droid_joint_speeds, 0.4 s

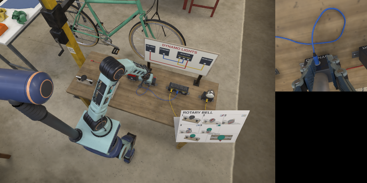R joints 27 28 4 117 15 20 -39, 500 -177 937, 28 0 -96, -3 100 -1, 28. Torso joints 398. Base. Camera -160 -368 2066, 44 19 -88, 33 -94 -4

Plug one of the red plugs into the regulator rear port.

[-0.13, -0.44, 0.25, 0.30, -0.06, 0.19, -0.16, 0.79, 0.000, 0.000, 0.000, 0.000]
